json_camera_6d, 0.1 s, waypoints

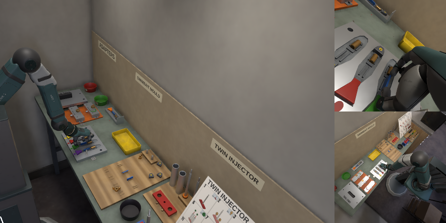R -464 178 1490, -14 77 62, 83 -25 50, 17, tips 17 24 107, 18 68 108, 7 44 64. Base. Camera 1069, 12 -82 -57
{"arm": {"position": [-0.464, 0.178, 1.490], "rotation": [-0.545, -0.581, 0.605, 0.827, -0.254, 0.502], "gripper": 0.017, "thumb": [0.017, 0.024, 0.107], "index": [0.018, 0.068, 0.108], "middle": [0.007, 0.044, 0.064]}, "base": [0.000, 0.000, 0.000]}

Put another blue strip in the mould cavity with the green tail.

{"arm": {"position": [-0.464, 0.181, 1.491], "rotation": [-0.538, -0.583, 0.609, 0.832, -0.250, 0.495], "gripper": 0.002, "thumb": [0.017, 0.027, 0.106], "index": [0.018, 0.063, 0.107], "middle": [0.007, 0.044, 0.064]}, "base": [0.000, 0.000, 0.000]}
